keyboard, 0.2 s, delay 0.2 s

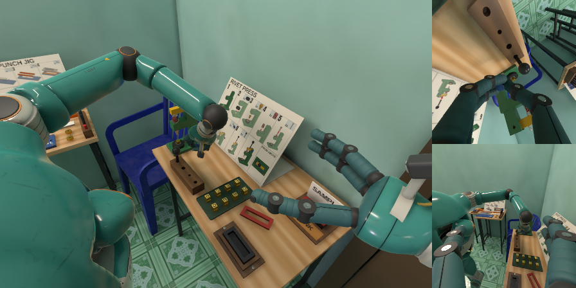R 111 218 218, -71 7 70, 70 -3 71, 126, tips 0 -75 146, 12 74 147, -12 74 147. L -75 518 623, -31 82 48, -94 -34 -2, 0, tips 0 7 144, 12 -3 144, -12 -15 146. Base. Camera 670, 0 63 77, 100 0 0

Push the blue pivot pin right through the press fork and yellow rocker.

L> d4 r5 w7 k1 e11 j11
